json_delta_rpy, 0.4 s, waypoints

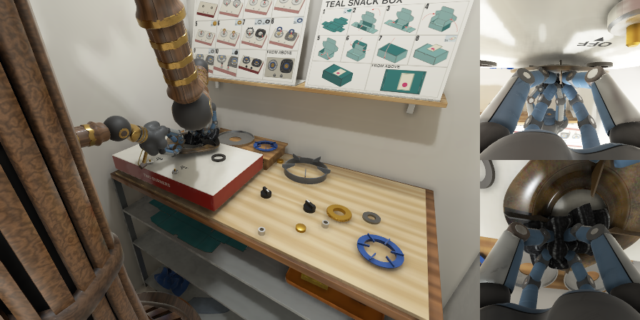R 642 -170 949, -2 3 -100, 85 52 0, 21, tips 0 -23 176, 21 -2 176, -2 17 176, -21 -3 176. L 522 -85 945, 78 -33 -53, -8 79 -60, 18, tips 0 16 177, 18 -4 178, 0 -22 179, -22 0 179. Base. Camera -374 -473 1362, 88 11 -47, 12 -99 -1

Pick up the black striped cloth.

{"right": {"position": {"x": 0.2, "y": -0.1, "z": -0.3}, "rotation": {"roll": 0.0, "pitch": 0.2, "yaw": 0.0}, "grip": 0.03, "thumb": {"thumb_x": 0.0, "thumb_y": 34.1, "thumb_z": -24.2}, "index": {"index_x": -45.2, "index_y": 2.7, "index_z": -38.7}, "middle": {"middle_x": 1.8, "middle_y": -44.3, "middle_z": -40.4}, "ring": {"ring_x": 46.6, "ring_y": 3.2, "ring_z": -39.6}}, "left": {"position": {"x": 2.1, "y": 0.4, "z": -5.4}, "rotation": {"roll": 0.1, "pitch": -0.2, "yaw": 0.1}, "grip": 0.08, "thumb": {"thumb_x": 0.0, "thumb_y": 5.4, "thumb_z": 1.8}, "index": {"index_x": -6.7, "index_y": 4.0, "index_z": 1.4}, "middle": {"middle_x": 0.0, "middle_y": 8.8, "middle_z": 0.2}, "ring": {"ring_x": 9.5, "ring_y": 0.0, "ring_z": 0.2}}, "base": {"forward": 0.1, "left": 0.1, "turn_left": 0.0}}
